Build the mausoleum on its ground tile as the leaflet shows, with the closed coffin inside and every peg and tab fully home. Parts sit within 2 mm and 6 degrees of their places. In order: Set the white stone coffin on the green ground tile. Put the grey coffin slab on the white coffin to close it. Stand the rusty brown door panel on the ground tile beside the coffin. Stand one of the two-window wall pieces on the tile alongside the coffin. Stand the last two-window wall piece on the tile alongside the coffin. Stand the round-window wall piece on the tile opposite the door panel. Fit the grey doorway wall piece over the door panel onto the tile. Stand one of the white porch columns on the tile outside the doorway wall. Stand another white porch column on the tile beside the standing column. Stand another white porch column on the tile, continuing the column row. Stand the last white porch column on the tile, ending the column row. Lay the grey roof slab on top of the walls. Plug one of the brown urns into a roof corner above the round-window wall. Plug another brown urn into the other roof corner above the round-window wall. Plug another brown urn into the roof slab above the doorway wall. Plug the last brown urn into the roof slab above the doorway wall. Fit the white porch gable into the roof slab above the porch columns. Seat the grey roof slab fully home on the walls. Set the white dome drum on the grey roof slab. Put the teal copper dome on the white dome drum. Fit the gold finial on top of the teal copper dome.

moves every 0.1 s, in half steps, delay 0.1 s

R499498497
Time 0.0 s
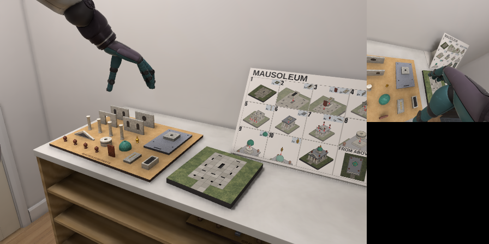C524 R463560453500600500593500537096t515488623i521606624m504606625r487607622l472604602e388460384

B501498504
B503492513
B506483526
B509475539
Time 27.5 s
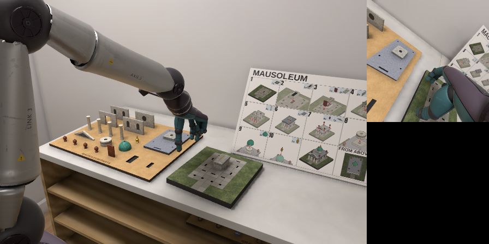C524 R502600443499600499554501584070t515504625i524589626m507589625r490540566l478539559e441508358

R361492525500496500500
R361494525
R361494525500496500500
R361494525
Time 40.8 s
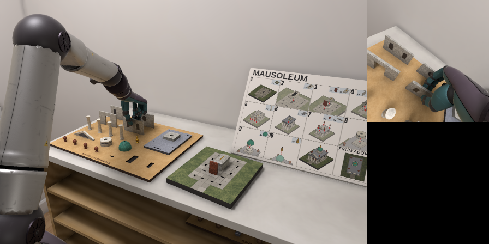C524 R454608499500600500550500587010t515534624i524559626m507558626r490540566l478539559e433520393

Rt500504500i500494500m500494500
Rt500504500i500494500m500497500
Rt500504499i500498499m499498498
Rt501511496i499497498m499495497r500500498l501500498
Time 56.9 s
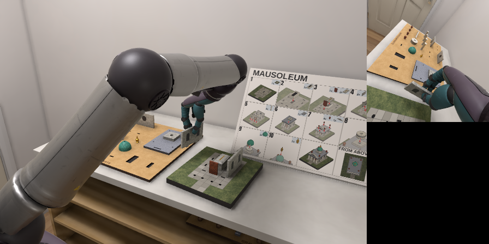C524 R511594449498600503426497567001t515538624i524553625m507554625r490543556l478542551e485530359

R566544460500474500500
R538550476t503516494i497492497
R515542489
hold
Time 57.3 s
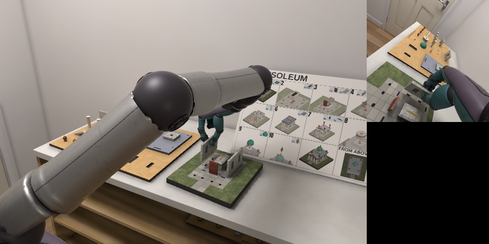C524 R522601443497600502417496556001t516538624i524554626m507554625r490543556l478542551e494541361

hold
hold
hold
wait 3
R496498500
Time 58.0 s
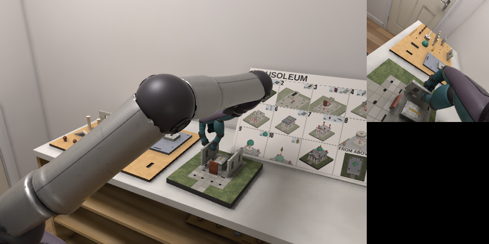C524 R522603443497600502417497556001t516538624i523554626m507554625r490543556l478542551e494541361

hold
hold
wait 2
R500500500498496501500
R501502502498494501500
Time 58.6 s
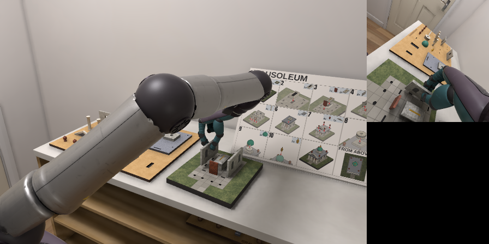C524 R522603443497600502417497556001t516538624i523554626m507554625r490543556l478542551e494541361

R501504502498492501500
R498504501499494503500
R498504501
R499504498
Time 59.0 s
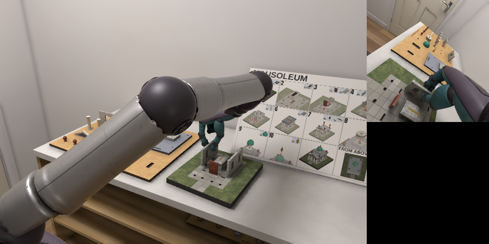C524 R522604443497600501415496553001t516538624i523554626m507554625r490543556l478542551e495542363

R499506498
R499506498
R497506499
R497506499
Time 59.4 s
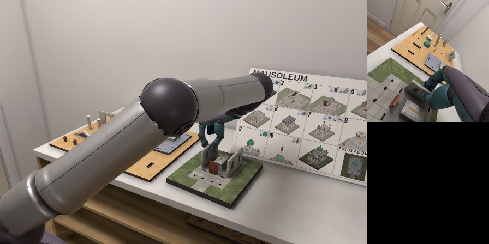C524 R522605443496600501415496553001t516538624i523554626m507554625r490543556l478542551e495543363

R497506499
R499506498
hold
hold
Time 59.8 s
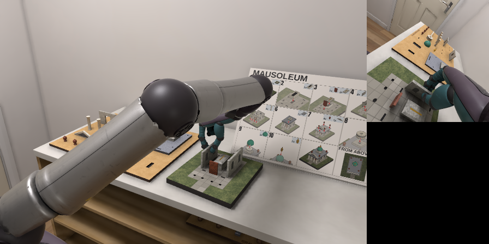C524 R522606443496600501415496552001t516538624i523554626m507554625r490543556l478542551e495543363

hold
Rt501512496i499493497m499494497
Rt500504499i500498499m500498499
Rt500499500i500501500m500501500
Rt500497500i500503500m500503500
Rt500495500i500505500m500505500
Rt500491500i499510500m500510500r500500503l501498502
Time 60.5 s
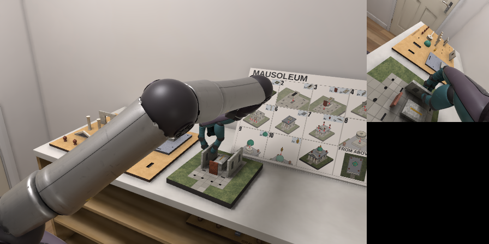C524 R522606443496600501415496553006t516535624i524557626m507556625r490543556l478542551e496544363

Rt500495500i500507500m500508500r500499504l501497503
Rm500504500r500498507l500499504
Rl500499503
Rt499500500r500501503
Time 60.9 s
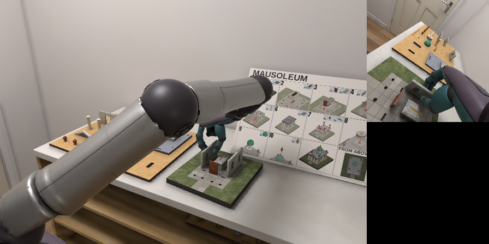C524 R522606443496600501415496553020t516529624i524564626m507564625r490541562l478540555e496544363

R497494499r500500502l500500502
R497478499r500500502l500500502
R496458502r500499502
R492442508500504500500l501500502
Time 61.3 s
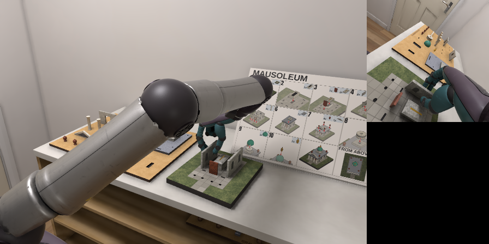C524 R522606443496600501415496553020t515529624i524564626m507564625r490541565l478539557e495543363

R482438518499512498500
R466448538499524498500l500500502
R450462557499536498500l500500501
R440478570500544500500
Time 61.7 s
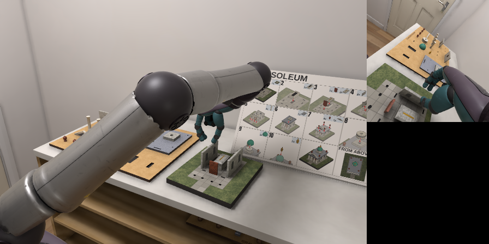C524 R520597446497600501418497557020t515529624i524564626m507564625r490541566l479539559e492540364

R434488577500548500500
R433494578500550500500
R433496578499550498500
R433498578499550498500
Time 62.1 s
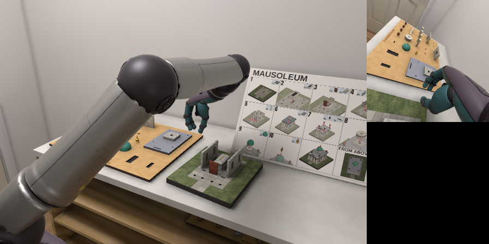C524 R511594457497600501434497575020t515529624i524564626m507564625r490541566l479539560e486533365

R433498578500550500500
R433498580500550500500
R433498580500550500500
R433498580501550497500
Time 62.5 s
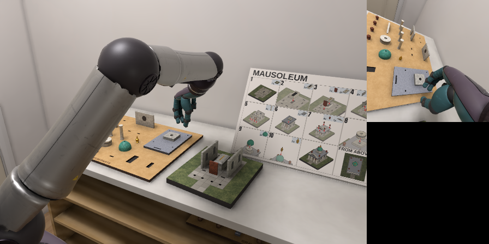C524 R499594471497600501460498592020t515529624i524564626m507564625r490541566l479539560e476526370

R433498578501548497500
R433496578501548497500
R433496578500550500500
R433496580499550498500
